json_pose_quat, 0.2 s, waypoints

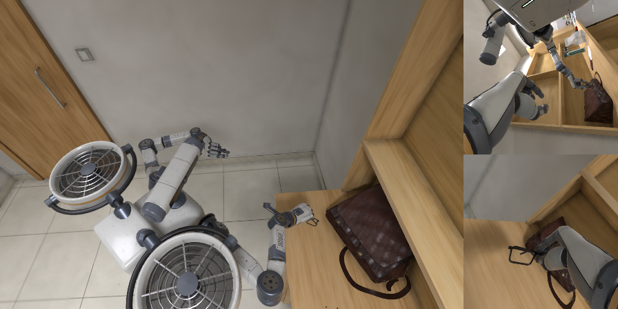R 425 -363 129, 33 -21 -92, 92 -14 37, 0, tips 16 41 123, 23 49 125, 6 49 125, -10 43 56, -22 41 51. L 387 83 270, 47 -87 -12, 79 48 -38, 7, tips 15 -31 124, 15 -61 125, 6 -44 74, -10 -40 66, -22 -39 60. Camera -115 -557 1226, 41 49 -77, 69 -72 -9
{"right": {"position": [0.425, -0.363, 0.129], "rotation": [0.192, 0.753, 0.627, 0.061], "gripper": 0.000, "thumb": [0.016, 0.041, 0.123], "index": [0.023, 0.049, 0.125], "middle": [0.006, 0.049, 0.125], "ring": [-0.010, 0.043, 0.056], "little": [-0.022, 0.041, 0.051]}, "left": {"position": [0.387, 0.083, 0.270], "rotation": [0.491, 0.250, 0.705, -0.447], "gripper": 0.007, "thumb": [0.015, -0.031, 0.124], "index": [0.015, -0.061, 0.125], "middle": [0.006, -0.044, 0.074], "ring": [-0.010, -0.040, 0.066], "little": [-0.022, -0.039, 0.060]}}

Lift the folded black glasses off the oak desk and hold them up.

{"right": {"position": [0.419, -0.331, 0.138], "rotation": [0.191, 0.683, 0.698, 0.099], "thumb": [0.017, 0.051, 0.120], "index": [0.022, 0.044, 0.123], "middle": [0.006, 0.045, 0.123], "little": [-0.021, 0.041, 0.052]}, "left": {"position": [0.387, 0.076, 0.258], "rotation": [0.438, 0.205, 0.730, -0.483], "index": [0.015, -0.062, 0.125], "middle": [0.006, -0.044, 0.073], "ring": [-0.010, -0.040, 0.065], "little": [-0.021, -0.039, 0.059]}}
